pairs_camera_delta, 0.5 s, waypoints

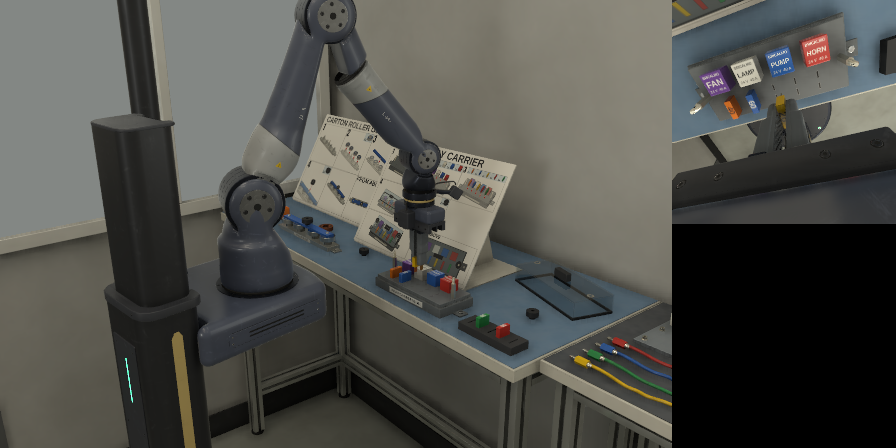R 177 73 1440, 3 95 32, 57 25 -79, 8. Base. Camera 636, -3 -95 -32

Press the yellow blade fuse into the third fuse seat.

position x=-6 y=+23 z=+20 rotation rx=+0.0 ry=+0.0 rz=+0.6 grip=-8 | base forward=+0 left=+1 turn_left=+0.0
